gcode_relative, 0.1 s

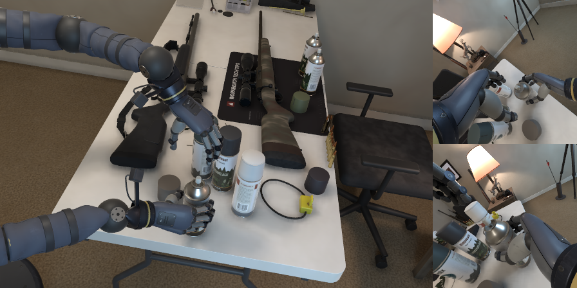R 732 145 114, 32 87 -37, 94 -34 0, 58, tips 14 11 124, 21 84 125, 4 85 125, -13 85 122, -28 80 109. L 708 172 243, 0 0 -100, -96 26 0, 80, tips 15 1 124, 21 -94 126, 4 -94 126, -13 -95 121, -28 -96 106. Camera 801 -518 879, -4 76 -65, 99 14 10

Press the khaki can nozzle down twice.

T1 G91 G1 X0.0 Y0.0 Z0.0 A0.0 B0.0 C0.0 S43.8
T2 G91 G1 X6.0 Y-5.8 Z-0.6 A0.0 B0.0 C0.0 S80.2
